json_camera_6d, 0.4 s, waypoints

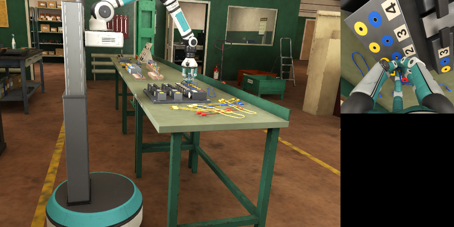R 123 -224 1944, -4 96 27, -41 -26 87, 10, tips 0 -7 147, 11 -1 145, 6 15 150, -7 15 150, -11 -2 147. Base. Camera 1259, 4 -96 -26
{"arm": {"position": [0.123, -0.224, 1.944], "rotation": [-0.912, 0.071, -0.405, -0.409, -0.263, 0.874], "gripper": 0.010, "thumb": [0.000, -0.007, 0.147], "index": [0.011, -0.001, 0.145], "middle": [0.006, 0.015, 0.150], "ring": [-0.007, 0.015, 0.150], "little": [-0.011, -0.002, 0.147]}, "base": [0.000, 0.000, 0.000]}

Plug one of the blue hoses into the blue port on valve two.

{"arm": {"position": [0.124, -0.219, 1.942], "rotation": [-0.912, 0.083, -0.401, -0.403, -0.353, 0.844], "gripper": 0.000, "thumb": [0.000, -0.016, 0.146], "index": [0.007, -0.003, 0.144], "middle": [-0.003, 0.001, 0.142], "ring": [0.003, 0.001, 0.142], "little": [-0.007, -0.003, 0.145]}, "base": [0.000, 0.000, 0.000]}
